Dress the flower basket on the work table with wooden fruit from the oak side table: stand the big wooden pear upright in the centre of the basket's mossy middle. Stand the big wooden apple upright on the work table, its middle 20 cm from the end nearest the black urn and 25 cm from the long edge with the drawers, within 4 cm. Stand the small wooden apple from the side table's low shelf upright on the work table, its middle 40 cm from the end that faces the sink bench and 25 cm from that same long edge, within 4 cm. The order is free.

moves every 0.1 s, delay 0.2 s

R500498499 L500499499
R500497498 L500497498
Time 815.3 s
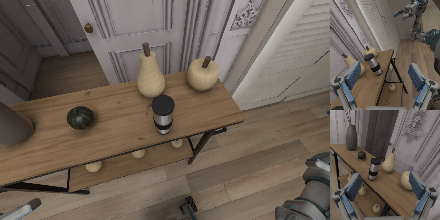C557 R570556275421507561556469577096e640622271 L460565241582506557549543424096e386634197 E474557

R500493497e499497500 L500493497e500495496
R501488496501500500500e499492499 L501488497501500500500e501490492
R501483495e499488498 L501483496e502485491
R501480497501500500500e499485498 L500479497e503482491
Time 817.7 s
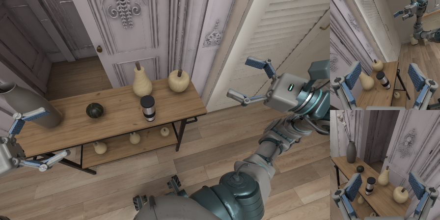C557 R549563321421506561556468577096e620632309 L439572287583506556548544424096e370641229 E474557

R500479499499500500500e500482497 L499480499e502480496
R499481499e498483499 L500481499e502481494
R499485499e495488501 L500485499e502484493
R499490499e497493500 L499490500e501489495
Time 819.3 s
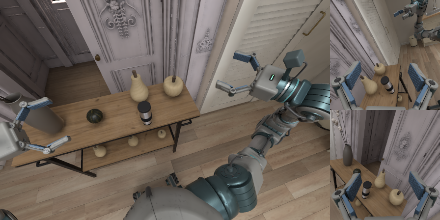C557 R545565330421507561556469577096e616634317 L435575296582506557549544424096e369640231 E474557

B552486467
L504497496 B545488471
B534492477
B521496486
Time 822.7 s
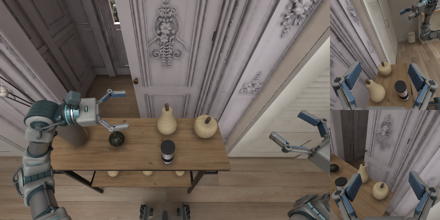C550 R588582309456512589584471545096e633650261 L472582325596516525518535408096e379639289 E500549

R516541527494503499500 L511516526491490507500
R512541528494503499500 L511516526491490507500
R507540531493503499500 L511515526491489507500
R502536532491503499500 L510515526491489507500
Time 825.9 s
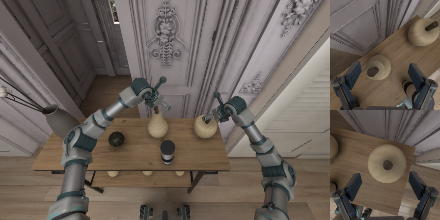C550 R569656371489590542597500526096e614647291 L498635379536584541575500434096e418623316 E500549

R499506501500500500486 L489502497499499499500
R500514504500500501465 L478506496498499497482
R499520507 L472512497497500496500
R499523508500500501474 L473518498497500496461
R499521507500500501500 L487521503
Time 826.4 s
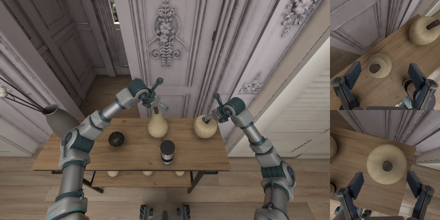C550 R569659372488590542596501526082e613648290 L493636378537584540576498435095e413624314 E500549

R499517506 L502521507
R499513505 L509518507
R499510504 L507513505
R499504501 L503505502500500500500
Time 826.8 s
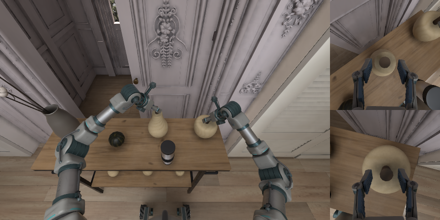C550 R570669376487590542596502526056e613652289 L488646380540583538576493435056e409630312 E500549

R499500499 L500501500
hold
R499498499501500500460 L499498498500500500460
R499498499500500500460 L499498499500500500460
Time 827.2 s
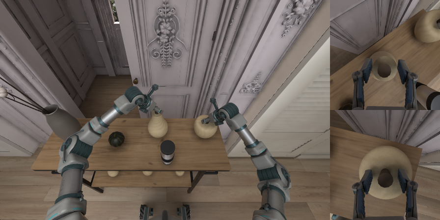C550 R570672377487590542596502526056e612653289 L490650382540584537576493435056e411632312 E500549

R499498499500500500460 L499498499500500500460
R498498499500500500460 L499498499500500500463
R499498499500500500469
hold
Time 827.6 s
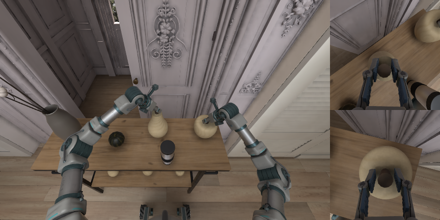C550 R570672377487590542596502526031e612653289 L490650382540584537576493435023e411632312 E500549

L498499499
hold
hold
hold
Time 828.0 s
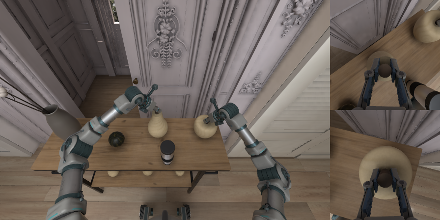C550 R569672377487590542596502526025e612653289 L490649382541584536576491435022e411632312 E500549

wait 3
R498498498
R497498498
hold
R498498499
hold
R498497499 L498497499
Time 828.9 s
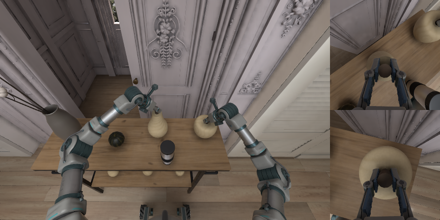C550 R569672378487590542597502526025e612653289 L490649382541584536576491435022e411632312 E500549

R498488499 L498487499
R498476498 L498475499
R499463498 L499460497
R499455495 L497450493501500499500
R498448495 L496443493
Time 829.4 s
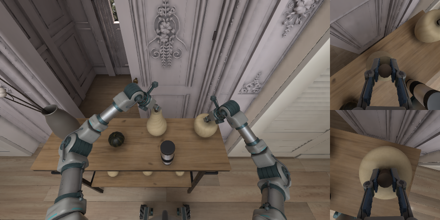C550 R569667377487590541596502526025e612651290 L490644381539584537576493435022e411629312 E500549

R498445495 L496442494
R498445495 L496441495
R497445495e496468513 L496441494
R496445494e502459508 L494442490
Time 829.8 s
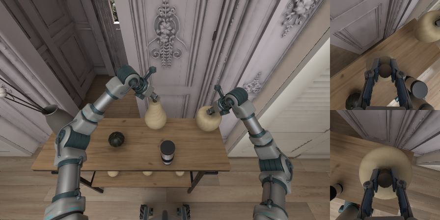C550 R569646376487590541596502526025e611642295 L489621380540584537576493435022e414617314 E500549

R495445491e505452504 L490446485
R492449483501498500500e507454499 L482454475502497500500
R486456473501494500500e508463494 L473465466501495500500
R480469463501490500500e511475490 L467479459501494500500
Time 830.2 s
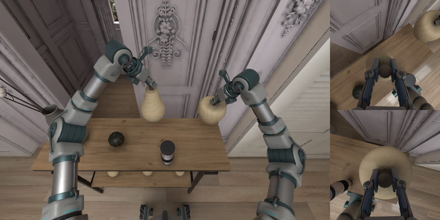C550 R567623373486590541596503526025e611624298 L486597375540584537576493435022e417603313 E500549

R475481456501487500500e512484489 L465489455501494500500e460498481
R475492456500487500500e509495492 L466497456500494501500e458494476
R478494460500489500500e505500495 L469497460500495501500e463492475
R483498468500491500500e503503498 L476499468499496501500e474498482
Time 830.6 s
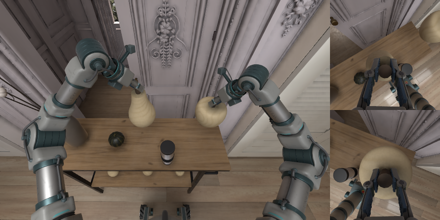C550 R558613357480590539591503541025e616612295 L472590358536583543582494443022e403599307 E500549

R489498478500494500500e501502499 L483498478e485501489
R495498489500497500500 L492498489500499501500e493501495
hold
hold
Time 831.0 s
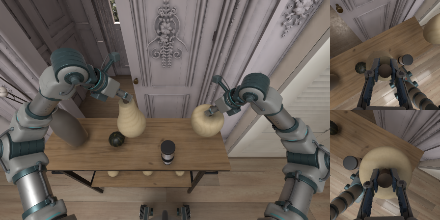C550 R552613346476590536586502551025e619611293 L463590347533584544584494447022e391597299 E500549

L500498498
R500497498
hold
R500497497 L500496497
R501497497
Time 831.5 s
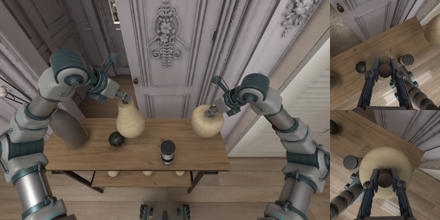C550 R552613346476590536586502551025e619612293 L463591347533584544585495447022e390598299 E500549

R501497497
hold
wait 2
B500499498
B500498495
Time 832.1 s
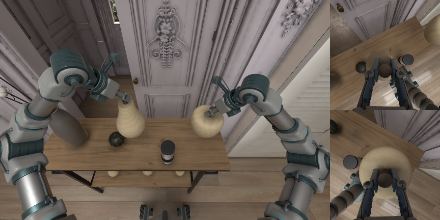C550 R552613346476590536586502551025e619612293 L463591347533584544585495447022e390598299 E500549

B501497491
B501496487
B501495484
B501494480
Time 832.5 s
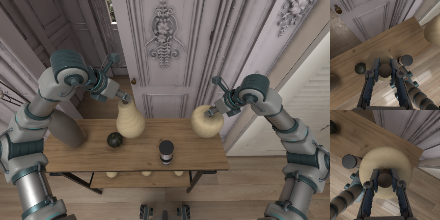C550 R552613346476590536586502551025e619612293 L464591347533584544585495447022e390598298 E500549

B502493476
B502492473
B502491470
B502490466
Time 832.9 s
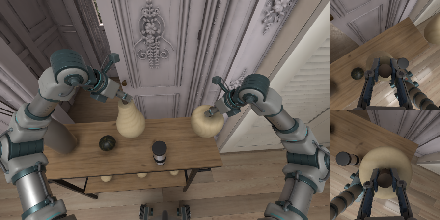C550 R552613346476590536586502551025e619612294 L464591347533584544585495447022e390598298 E500549

B503489462
B503488459
B503486456
B503485453
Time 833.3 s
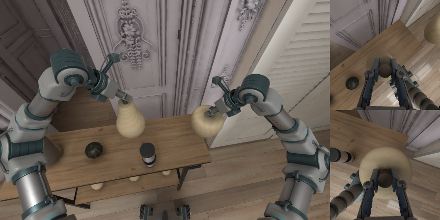C550 R552613346476590536586502551025e618612294 L464591347533584544585495447022e389598297 E500549

B503485450
B503484447
B504483444
B504482441
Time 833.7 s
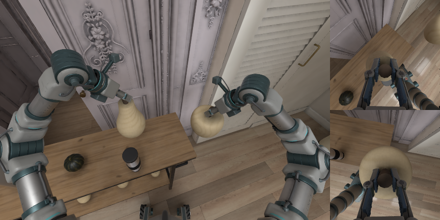C550 R552613346476590536586502551025e617612295 L464591347533584544585495447022e389598296 E500549

B504481438
B504480436
L502496496 B504480434
B504479431
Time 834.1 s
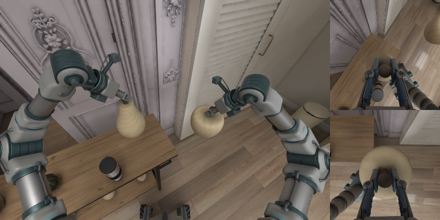C550 R552613346476590536586502551025e617612295 L464591347533584544585495447022e388598295 E500549

B504479428
B504478427
B504477425
B505476423
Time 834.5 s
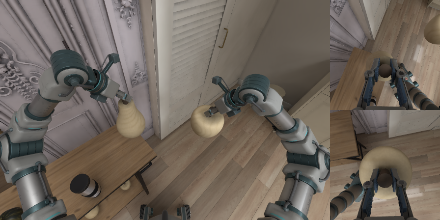C550 R552613346476590536586502551025e616612295 L464591347533584544585495447022e387598295 E500549

B505476422
B504476420
B504475419
B505475417
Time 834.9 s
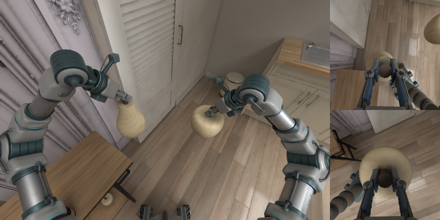C550 R552613346476590536586502551025e616612295 L464591347533584544585495447022e387598295 E500549

B505475417
B504474415
B504474415
B505474414
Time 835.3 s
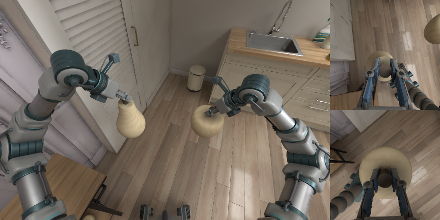C550 R552613346476590536586502551025e616612295 L463591347533584544585495447022e387598294 E500549

B505474414
B505473413
B505473413
B505474413
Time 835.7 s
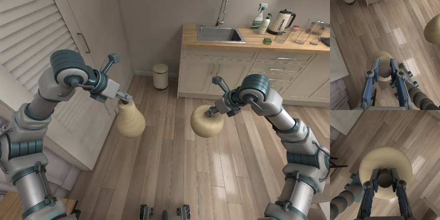C550 R552613346476590536586502551025e616612296 L463591347533584544585495447022e387598294 E500549

B504474413
B504474413
B505474415
B505474415
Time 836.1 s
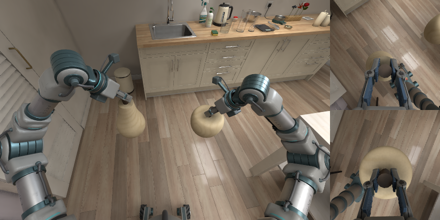C550 R552613346476590536586502551025e616612296 L463591347533584544585495447022e387598294 E500549

B504474415
B504474417
B505475418
B505476419
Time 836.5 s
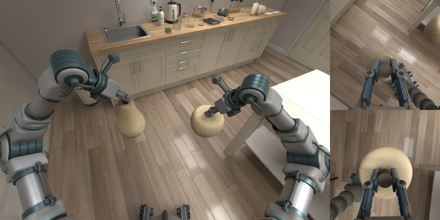C550 R552614346476590536586502551025e616612295 L463591347533584544585495447022e387598294 E500549

B504476420
B504476422
B505477424
B505477425
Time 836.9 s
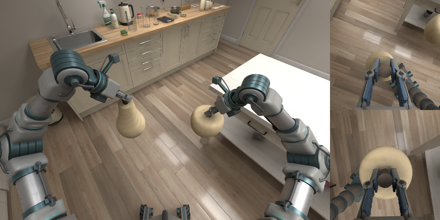C550 R552614346476590536586502551025e616612295 L463591347533584544585495447022e387598295 E500549

B504478428
B504479430
B504479432
B504480434
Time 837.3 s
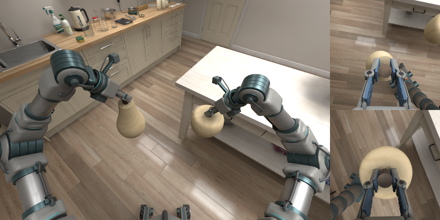C550 R552614346476590536586503551025e616612295 L463591347533584544585495447022e387598295 E500549

B503481437
B503482439
B504482442
B504483445
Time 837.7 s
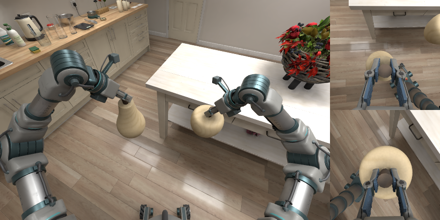C550 R552614346475590536586503551025e616612295 L463591347533584544585495447022e387598296 E500549

B503484448
B503485451
B503486454
B503487457
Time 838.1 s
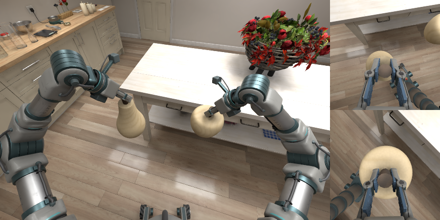C550 R552614346475590536586503551025e617612294 L463591347533584544585495447022e388598296 E500549

B503488460
B503489463
B502491467
B502492471
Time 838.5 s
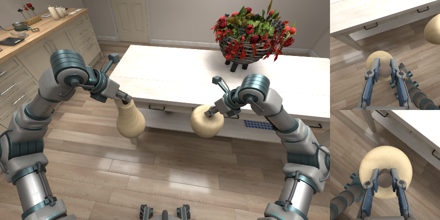C550 R552614346475590536586503551025e617612294 L463591347533584544585495447022e388598297 E500549

B502492474
B501493478
B501494481
B501495485
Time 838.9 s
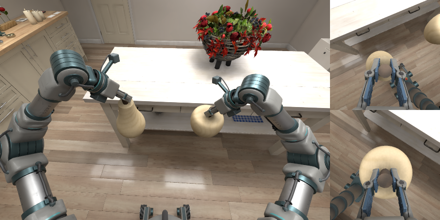C550 R552613346476590536586502551025e618612294 L463591347533584544585495447022e389598298 E500549

B501497489
B501498492
hold
hold
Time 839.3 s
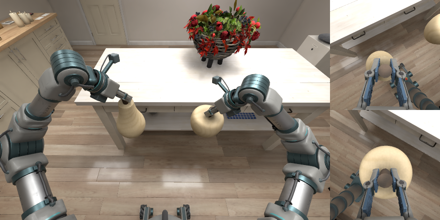C550 R552614346475590536586503551025e618612293 L463591347532584544585495447022e389598298 E500549

hold
hold
hold
hold
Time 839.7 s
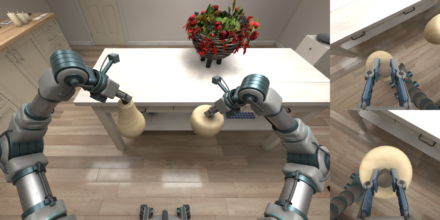C550 R552613346476590536586502551025e619612293 L463591347533584544585495447022e390598299 E500549

hold
R500493497 L499494497
R500488497e497494502 L499489497e502494501
R499483497e497489501 L499483496e502489500
R499480497e497485500 L500479496e502484500
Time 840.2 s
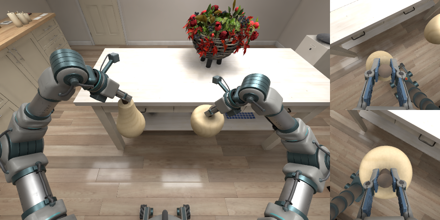C550 R552613346476590536586502551025e619612293 L463590347533584544585495447022e390598299 E500549

R500477497501500500500e497482500 L500477496e503482500
R500472498e497478500 L499473498e503479500
R500470498e496476501 L499471498e504477500
R500471498e496477501 L499471498501500500500e503476500
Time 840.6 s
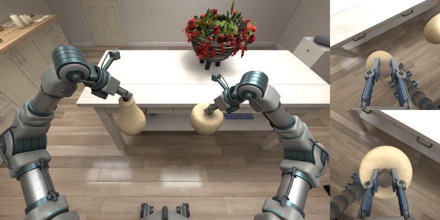C550 R552612350476590537586502552025e618613296 L464590350533584544585495447022e391599302 E500549

R500473497e497478501 L499473497e502478499
R500477497e498480500 L499477497e502480500
R500477498e498480500 L500478497e502480500
R500476498e498479501 L500476498e502479500
